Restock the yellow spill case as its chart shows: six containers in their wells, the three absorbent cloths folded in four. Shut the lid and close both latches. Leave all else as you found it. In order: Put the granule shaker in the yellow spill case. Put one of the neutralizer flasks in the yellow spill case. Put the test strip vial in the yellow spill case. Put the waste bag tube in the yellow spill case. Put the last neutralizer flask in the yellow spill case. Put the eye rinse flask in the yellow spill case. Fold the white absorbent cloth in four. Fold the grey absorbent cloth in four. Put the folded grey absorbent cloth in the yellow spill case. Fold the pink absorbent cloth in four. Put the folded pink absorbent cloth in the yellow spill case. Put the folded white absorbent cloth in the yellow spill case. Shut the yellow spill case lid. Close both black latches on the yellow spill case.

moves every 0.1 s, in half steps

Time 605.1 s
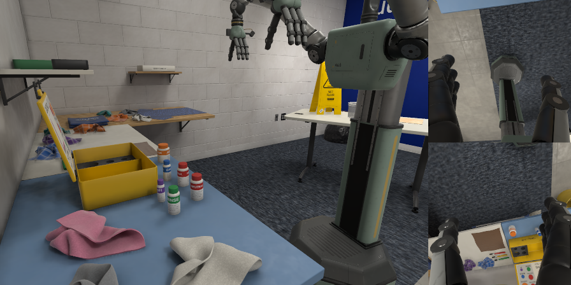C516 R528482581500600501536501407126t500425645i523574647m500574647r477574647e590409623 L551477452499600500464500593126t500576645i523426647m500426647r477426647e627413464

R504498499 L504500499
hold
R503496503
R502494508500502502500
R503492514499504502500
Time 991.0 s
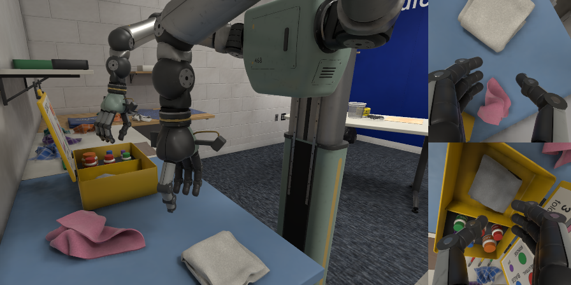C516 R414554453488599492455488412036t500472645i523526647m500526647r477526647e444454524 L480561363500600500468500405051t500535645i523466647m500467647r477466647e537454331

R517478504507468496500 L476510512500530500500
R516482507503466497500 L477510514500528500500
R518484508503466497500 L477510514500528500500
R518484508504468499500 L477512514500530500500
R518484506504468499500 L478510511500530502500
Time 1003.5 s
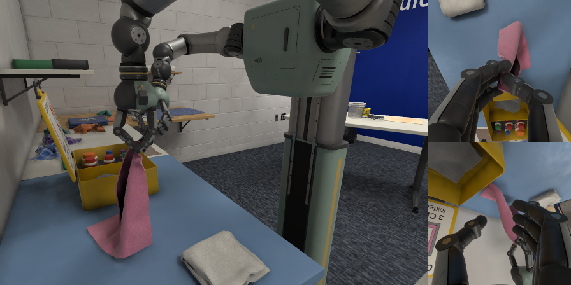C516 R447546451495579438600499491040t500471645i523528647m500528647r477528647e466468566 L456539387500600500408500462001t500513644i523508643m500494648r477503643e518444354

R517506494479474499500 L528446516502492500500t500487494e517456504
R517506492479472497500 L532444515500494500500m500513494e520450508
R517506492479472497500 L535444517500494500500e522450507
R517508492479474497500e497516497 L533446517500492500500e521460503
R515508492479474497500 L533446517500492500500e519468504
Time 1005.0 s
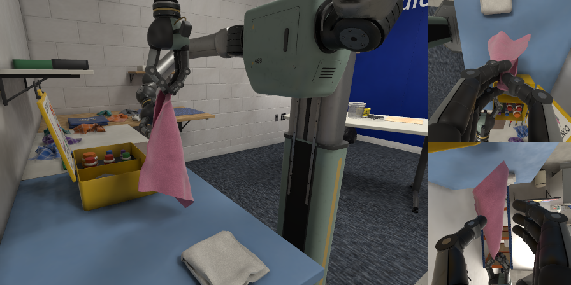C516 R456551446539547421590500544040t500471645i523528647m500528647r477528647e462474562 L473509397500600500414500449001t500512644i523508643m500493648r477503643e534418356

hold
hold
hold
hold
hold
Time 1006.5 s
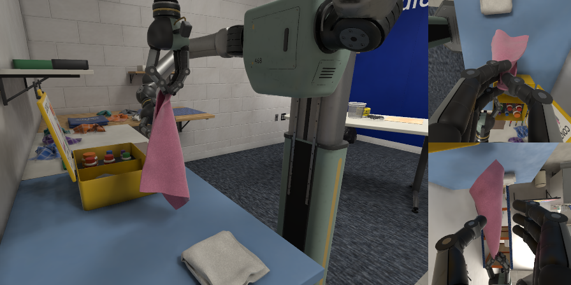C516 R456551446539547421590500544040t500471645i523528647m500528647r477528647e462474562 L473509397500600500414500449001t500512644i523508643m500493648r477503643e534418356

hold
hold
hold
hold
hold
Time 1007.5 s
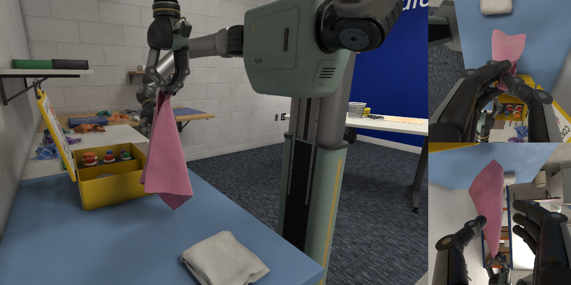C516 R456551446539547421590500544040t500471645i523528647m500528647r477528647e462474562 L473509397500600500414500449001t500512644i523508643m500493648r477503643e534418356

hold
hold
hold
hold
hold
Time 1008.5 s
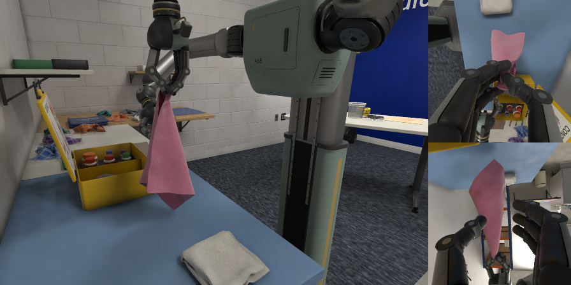C516 R456551446539547421590500544040t500471645i523528647m500528647r477528647e462474562 L473509397500600500414500449001t500512644i523508643m500493648r477503643e534418356

hold
hold
hold
hold
hold
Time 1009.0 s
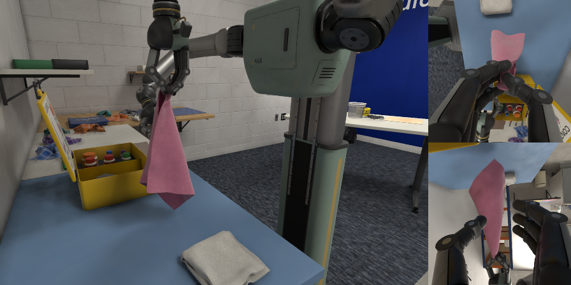C516 R456551446539547421590500544040t500471645i523528647m500528647r477528647e462474562 L473509397500600500414500449001t500512644i523508643m500493648r477503643e534418356

hold
hold
hold
hold
hold
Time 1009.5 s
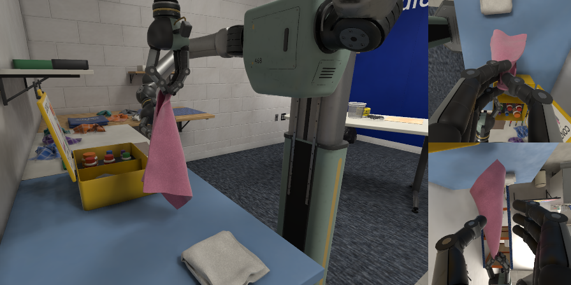C516 R456551446539547421590500544040t500471645i523528647m500528647r477528647e462474562 L473509397500600500414500449001t500512644i523508643m500493648r477503643e534418356

hold
hold
hold
hold
hold
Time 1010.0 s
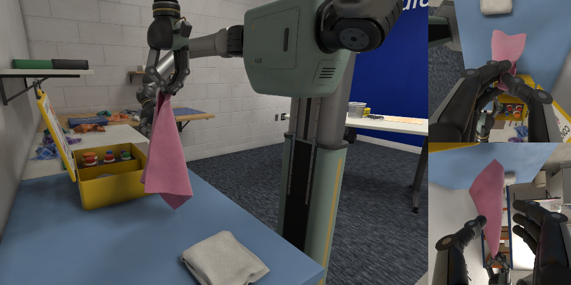C516 R456551446539547421590500544040t500471645i523528647m500528647r477528647e462474562 L473509397500600500414500449001t500512644i523508643m500493648r477503643e534418356

hold
hold
hold
hold
hold
hold
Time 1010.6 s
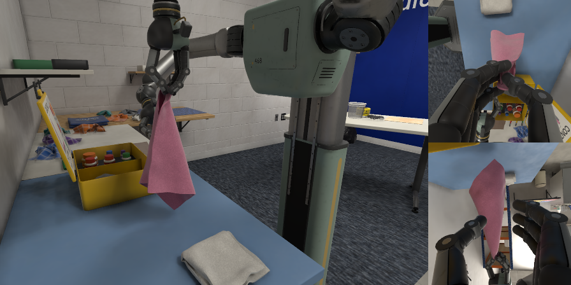C516 R456551446539547421590500544040t500471645i523528647m500528647r477528647e462474562 L473509397500600500414500449001t500512644i523508643m500493648r477503643e534418356

L504498499500504500500
L506498499500508500500
L506496501500512500500
L508496500500516500500
L510496500500522500500r500502500
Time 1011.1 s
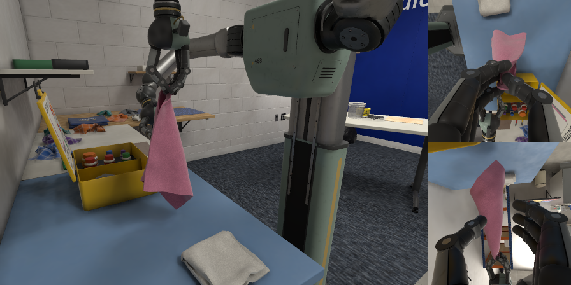C516 R456551446539547421590500544040t500471645i523528647m500528647r477528647e462474562 L473508397501600500410501457001t500512644i523508643m500493648r477503643e534417357

L512496497500524502500
L512496497500524502500
L510498500502526500500m500514494r500501499
L510498500502526500500
L510496500500524500500
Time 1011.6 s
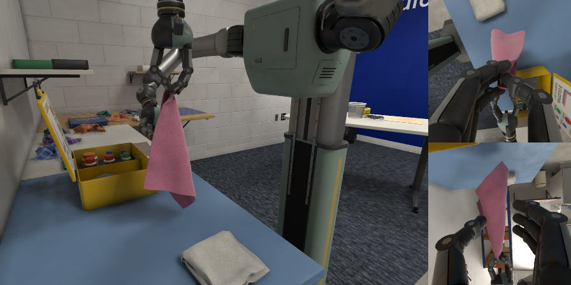C516 R456551446539547421590500544040t500471645i523528647m500528647r477528647e462474562 L476508397500600501402500480001t500512644i523508643m500493648r477504643e536416356

L510496500500526500500
L512496499500526500500
L512496499500526500500e507490504
L510496500500524500500e506488507
L510496500500524500500
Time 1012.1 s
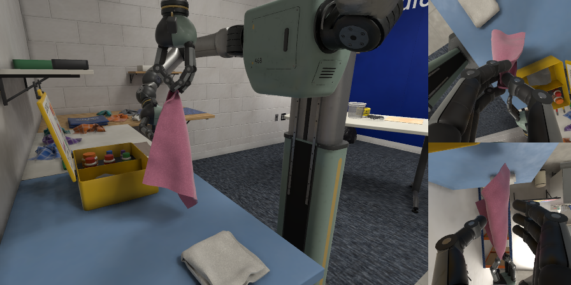C516 R456551446539547421590500544040t500471645i523528647m500528647r477528647e462474562 L478507397501600500400501503001t500512644i523508643m500493648r477504643e538414356

L512498499500526500500
L510498500500526502500
L510496500500526502500
L512496497500526500500
L512498497500524500500
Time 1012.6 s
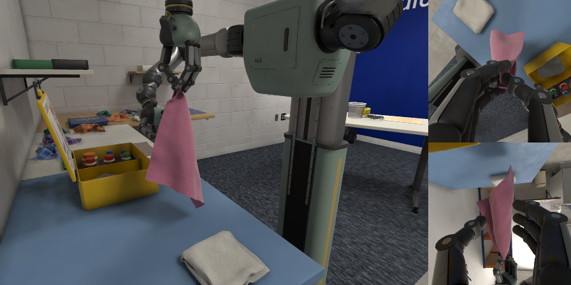C516 R456551446539547421590500544040t500471645i523528647m500528647r477528647e462474562 L480507397500600500404500528001t500512644i523508643m500493648r477504643e540412356

L510498500502524500500
L510498500502524500500
L510498500500526500500
L510498500500526500500
L510498500500526500500
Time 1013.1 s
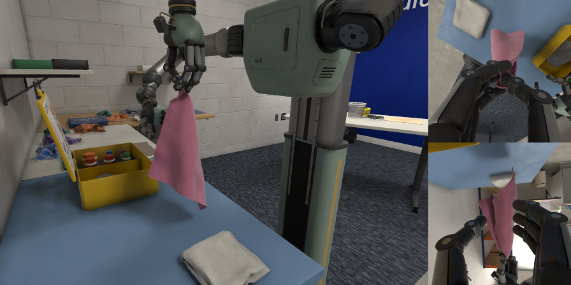C516 R456551446539547421590500544040t500471645i523528647m500528647r477528647e462474562 L482507397501600500413500550001t500512643i523508643m500493648r477504643e542411356

L512498499500524500500
L512498499500524500500
L512498499500526500500e507492504
L510498500500526500500e507492504
L510498500500524500500e505494503
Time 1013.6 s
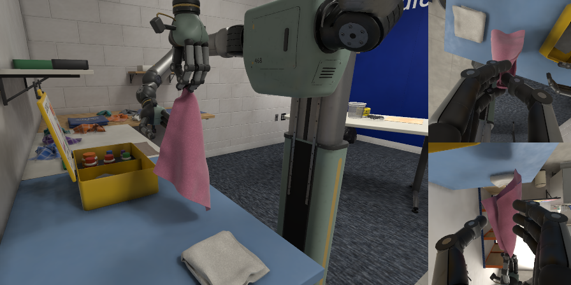C516 R456551446539547421590500544040t500471645i523528647m500528647r477528647e462474562 L484507397500600500427500569001t500511643i523508643m500493648r477504643e544409356

L512500499500524500500e504496501
L512500499500526500500e506496501
L510498500502526500500e506496501
L510498500502524500500
L510498498500522502500
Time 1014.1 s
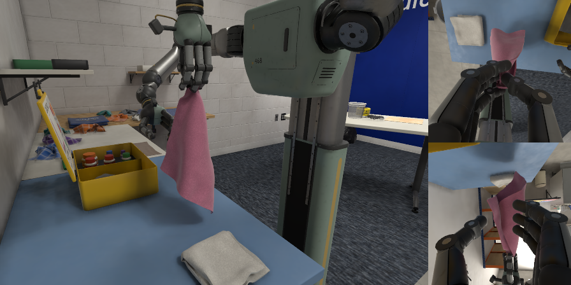C516 R456551446539547421590500544040t500471645i523528647m500528647r477528647e462474562 L486507397501600501445500584001t500511643i523508643m500493649r477504643e546408357

L510498498500520502500
L508498500500516500500
L506498501500510500500
hold
L502500500500502500500
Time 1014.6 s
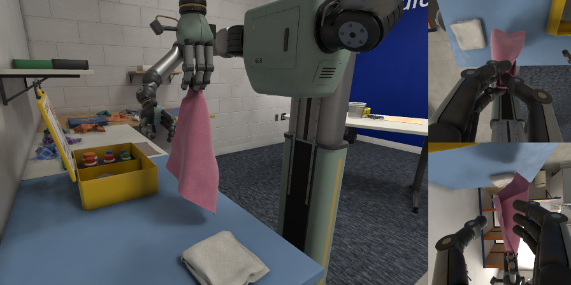C516 R455551446539547421590500544040t500471645i523528647m500528647r477528647e462474562 L487507397500600500456500590001t500511643i523508643m500493649r477504643e547408356

hold
L504498499
hold
L504498499
hold
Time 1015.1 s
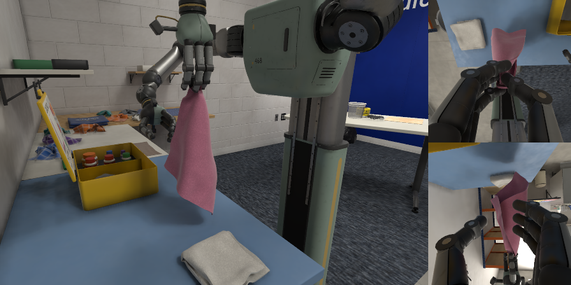C516 R456551446539547421590500544040t500471645i523528647m500528647r477528647e462474562 L487507397500600500457500590001t500511643i523508643m500493649r477504643e547407357

hold
hold
hold
hold
hold
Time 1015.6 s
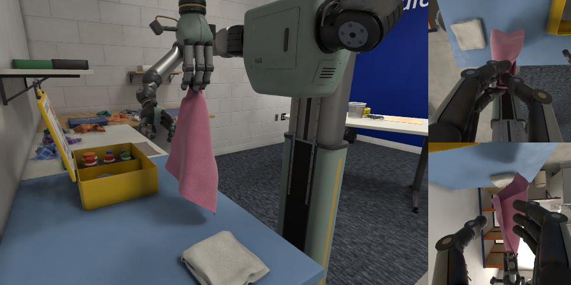C516 R456551446539547421590500544040t500471645i523528647m500528647r477528647e462474562 L487507397500600500457500590001t500511643i523508643m500493649r477504643e547408357

hold
hold
hold
hold
hold
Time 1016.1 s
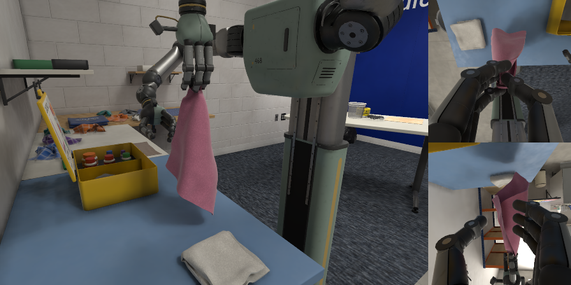C516 R456551446539547421590500544040t500471645i523528647m500528647r477528647e462474562 L487507397500600500457500590001t500511643i523508643m500493649r477504643e547408357

hold
hold
hold
hold
hold
R502500491498498500500
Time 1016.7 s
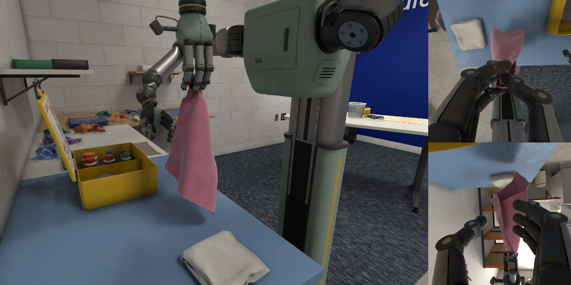C516 R456551446539547421590500544040t500471645i523528647m500528647r477528647e462474562 L487507397500600500457500590001t500511643i523508643m500493649r477504643e547408357

R504502481498496499500
R505502468495492497500
R505504460495488495500
R503506452493486496500
R504508446493484496500
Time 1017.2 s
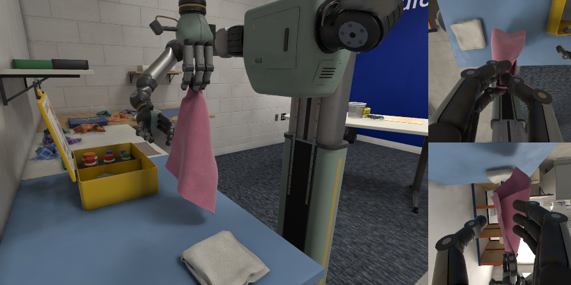C516 R456552437547542422586500552040t500471645i523528647m500528647r477528647e454476552 L487507397500600500457500590001t500511643i523508643m500493649r477504643e547408357

R505508443490482494500
R505508443490482494500e461514423
R508508445490484494500e465518422
R510508444490484494500e475526430
R518512446495488495500
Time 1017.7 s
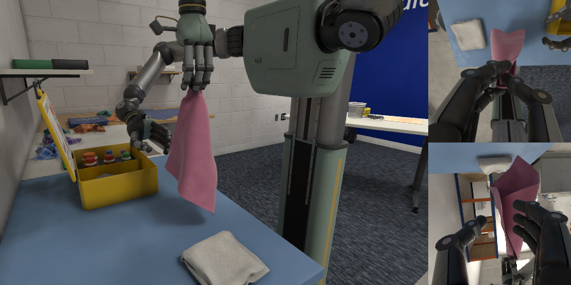C516 R457555422562532428576500565040t500471645i523528647m500528647r477528647e445481532 L487507397500600500457500590001t500511643i523508643m500493649r477504643e547407357

R525512451498494499500
R533514455
R536514459
R533512464
R530512468
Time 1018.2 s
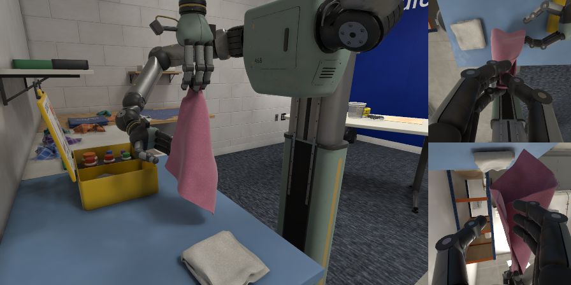C516 R465559410564531430574500567040t500471645i523528647m500528647r477528647e443487522 L487507397500600500457500590001t500511643i523508643m500493649r477504643e547407357

R524510478
R517506484
R510502491
hold
hold
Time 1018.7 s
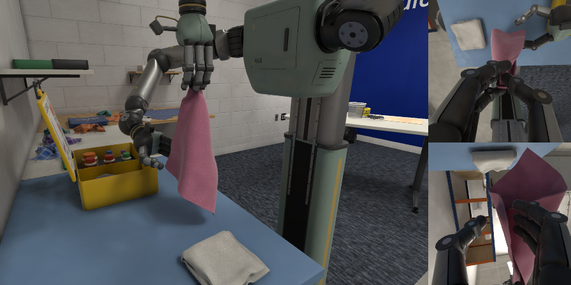C516 R468561407564531430574500567040t500471645i523528647m500528647r477528647e443489519 L487507397500600500457500590001t500511643i523508643m500493649r477504643e547407357

hold
hold
hold
hold
hold
hold
hold
hold
R502498500
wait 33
Rt500502500i500498500m500497500r500497500
Rt500505500i500495500m500494500r500494500
Rt500505500
Rt500505500i500495500m500494500r500494500
Rt500505500i500495500m500494500r500494500
